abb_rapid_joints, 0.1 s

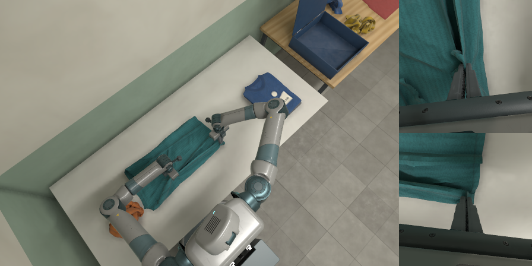R joints 82 65 -117 110 83 -68 46, 431 -415 842, -21 0 -98, 0 -100 0, 2. L joints 70 13 -98 101 77 -82 -1, 462 -31 853, -14 0 -99, -99 0 14, 4. Torso joints 802. Base. Camera 131 36 2425, 26 -23 -94, -67 -74 -1
T_ROB_R: MoveAbsJ [82.0,64.9,-116.6,110.3,83.1,-67.8,46.4], vmax, fine, tool0;
T_ROB_R: g_MoveTo 2.1;
T_ROB_L: MoveAbsJ [70.0,12.9,-97.7,100.7,76.6,-82.0,-0.7], vmax, fine, tool0;
T_ROB_L: g_MoveTo 4.4;
Set_torso [802.3];
Set_base [0.0,0.0,0.0];

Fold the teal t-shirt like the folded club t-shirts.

T_ROB_R: MoveAbsJ [81.5,62.9,-116.3,106.1,86.7,-69.0,43.2], vmax, fine, tool0;
T_ROB_R: g_MoveTo 0.0;
T_ROB_L: MoveAbsJ [69.6,12.4,-96.7,95.3,80.3,-82.1,-6.1], vmax, fine, tool0;
T_ROB_L: g_MoveTo 1.4;
Set_base [0.0,0.1,0.0];
